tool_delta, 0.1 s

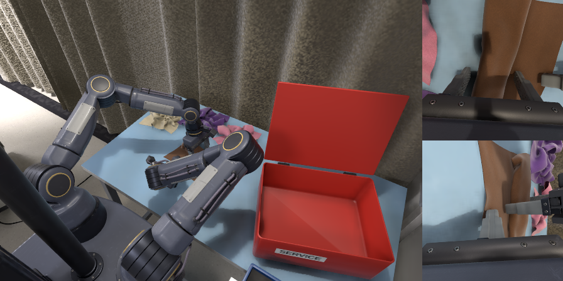R -103 851 665, 31 68 67, 43 -72 54, 0. L -43 850 743, 14 98 -11, -63 1 -78, 77. Base. Camera 868, 0 72 70, 100 0 0

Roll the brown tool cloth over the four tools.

R499498502501500500500 L503500501 B500500500
